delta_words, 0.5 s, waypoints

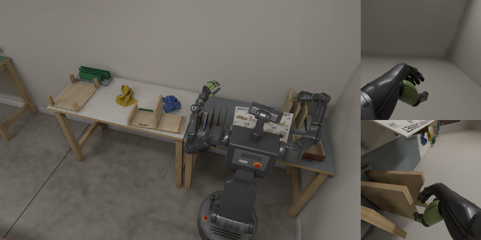R 941 1251 1455, 21 71 68, -96 -1 30, 32, tips 15 24 124, 23 70 125, 6 70 126, -10 40 66, -21 39 60. L 277 1072 1378, 85 -26 45, 22 97 13, 28, tips 15 -25 124, 22 -69 125, 4 -69 125, -13 -69 122, -28 -71 110. Base. Camera 1528, 1 71 70, 100 -1 0

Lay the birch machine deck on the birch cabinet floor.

R right 8 down 47 away 22 tipaway 0t500500500m500500500r500500500l500500500 L right 0 close 1t500501500i500500500m500500500l500500500 B500500500
